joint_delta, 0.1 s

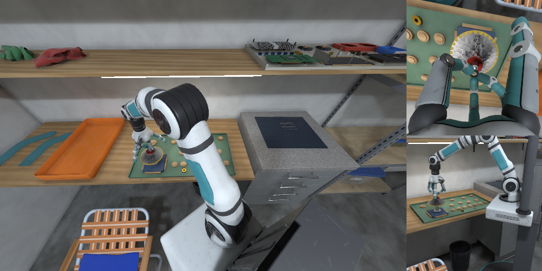R joints -10 24 97 0 59 0, 597 96 179, 0 0 -100, 98 17 0, 13, tips 0 -14 133, 96 -31 142, 8 12 133, -9 12 133, -95 -31 142. Torso joints 632. Base. Camera 8 139 781, 57 -42 -71, -59 -81 0

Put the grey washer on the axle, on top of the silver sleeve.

R500503501500497500487t500503497i500500500m497496497r503498497l500500500 B500500500
